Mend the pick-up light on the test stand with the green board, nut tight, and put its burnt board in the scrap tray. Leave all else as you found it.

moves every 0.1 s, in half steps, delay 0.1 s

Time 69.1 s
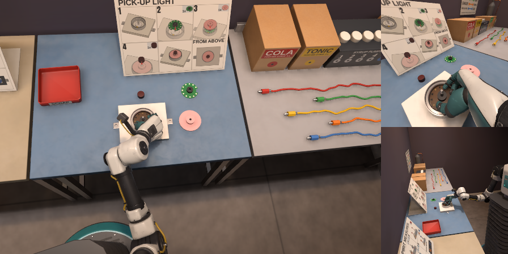C568 R489764351467581549583500556020t515522624i515572625m506543575r490541566l478539560e499755239

hold
Rt500504500i500496500
hold
Rt500504500i500496500
R498496498t500504500i500496500
Ri500496500
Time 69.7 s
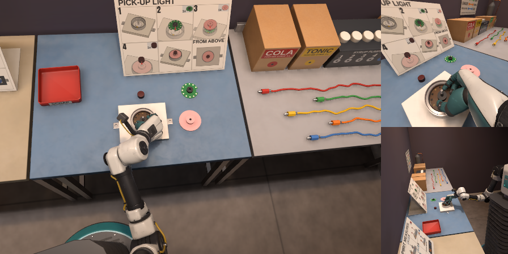C568 R489764351467581549583500556014t516526624i515568625m506543575r490541566l478539560e499755239

Rt500503500i500496500
Rt499504500i500495500
Rt500501500i500498500
Rt500505498i501494498m500500498r500500498l501500498
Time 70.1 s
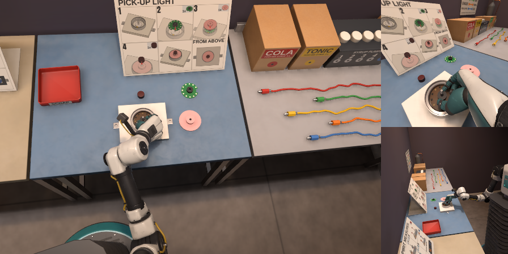C568 R489764350467581549583500556010t515528625i515565626m506543575r490541566l478539560e499755239

Rt501510497i502490497m500500497r500500497l501500497
R498488500t501511497i501490497m500500497r500500497
R498472500t501511497i501490497m500500497r500500497l501500497
R498454500m500500497r500500497
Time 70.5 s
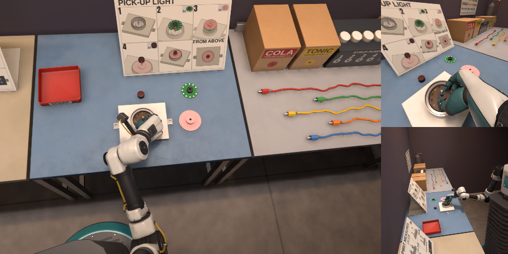C568 R489762351467581549583500555009t515529624i516563625m507543572r490540563l479539557e499755239

R498444498m500500497r500500497l501500498
R489446502498496500500m500500497r500500497l500500498
R474460509500492500500
R451476518500488500500m500500497r500501497l500500498
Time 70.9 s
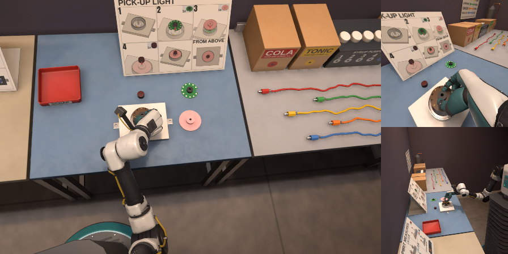C568 R488752351466581548582500557009t515529624i515564625m507543568r490540560l479539554e499754244

R431490526500482500500
R418498532500478500500m500500497r500501498l500501498
R413504535500476500500
R409504536500472500500
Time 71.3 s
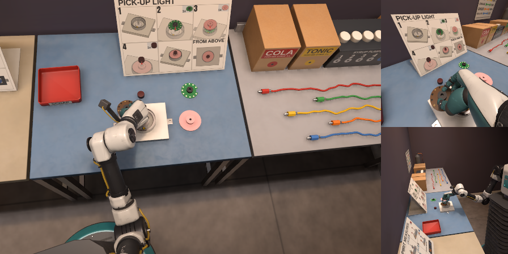C568 R472751357460581543573500568009t515529624i515564625m507543565r490541557l479540552e485754250

R409504536502470500500m500501499r499501499l500501499
R411504536502470500500
R411504536500470500500
R409502534500472500500
